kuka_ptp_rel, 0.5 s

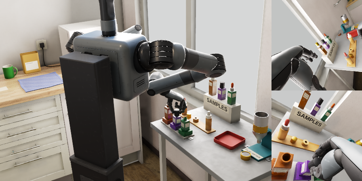R joints 63 39 -101 116 37 -100 154, 447 -85 112, 2 -1 -100, 62 -79 2, 19, tips 17 28 123, 25 64 124, 6 64 124, -14 43 56. L joints 49 41 -25 70 97 -73 -56, 683 170 285, 8 -26 -96, -27 92 -27, 96, tips 17 13 122, 29 -106 123, 6 -107 125, -18 -107 121. Torso joints 838. Camera -948 -857 898, 74 55 -38, 58 -82 -6

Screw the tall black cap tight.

R: PTP_REL {A1 0.54, A2 0.89, A3 -0.87, A4 0.87, A5 -1.53, A6 1.43, A7 -2.07}
R: GRIP(25.7)
R: SET_thumb({thumb_x -1.3, thumb_y -17.2, thumb_z 3.0})
R: SET_index({index_x 1.2, index_y 10.7, index_z 2.2})
R: SET_middle({middle_x 0.0, middle_y 9.1, middle_z 2.3})
